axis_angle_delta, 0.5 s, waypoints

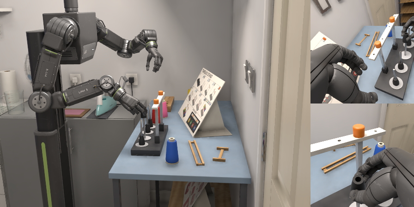R 408 -173 1011, 49 40 -77, 64 -77 1, 18, tips 13 22 105, 20 52 105, 6 54 105, -9 36 47, -18 35 43. L 408 114 1155, -22 -27 -94, -77 64 0, 40, tips 13 -13 104, 20 -66 105, 6 -65 106, -8 -34 55, -18 -32 50. Base. Camera 680 -1673 1449, -14 96 -25, 99 13 -3

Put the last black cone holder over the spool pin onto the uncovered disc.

right position: 0.3 0.0 -8.2; rotation: -0.10 0.98 0.17 0.4; gripper: 0.4; thumb: 0.1 1.0 -0.2; index: -0.1 -0.4 -0.1; middle: 0.0 -0.4 -0.2; ring: 0.0 0.0 0.0; little: 0.0 0.0 0.0
left position: 0.0 0.0 0.0; rotation: 0.05 -0.06 1.00 0.9; gripper: 3.9; thumb: 0.0 -0.1 0.0; index: 0.0 0.1 0.1; ring: 0.0 0.0 -0.1; little: 0.0 0.0 -0.1
base: 0.0 0.0 0.0
